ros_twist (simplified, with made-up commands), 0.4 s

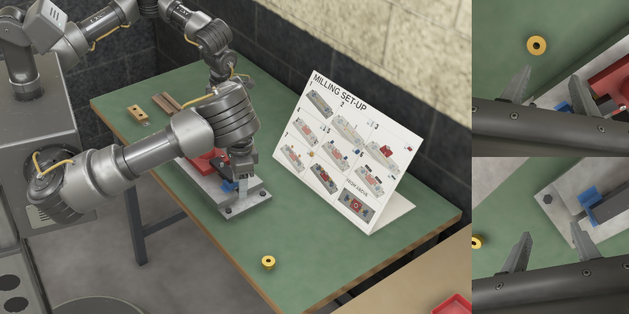R 502 -138 107, 0 0 -100, 12 99 0, 56. L 565 188 86, -1 0 -100, -63 -77 1, 56. Base. Camera 108 -1228 1163, 26 73 -64, 94 -34 -1

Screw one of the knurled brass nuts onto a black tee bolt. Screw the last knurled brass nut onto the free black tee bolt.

right_twist: {linear: {x: 0.004, y: -0.194, z: -0.012}, angular: {x: 0.01, y: 0.00, z: 1.94}}
right_gripper: {position: 0.056}
left_twist: {linear: {x: 0.073, y: 0.017, z: -0.036}, angular: {x: 0.00, y: -0.01, z: 0.34}}
left_gripper: {position: 0.056}
cmd_vel: {linear: {x: 0.000, y: 0.000}, angular: {z: 0.000}}
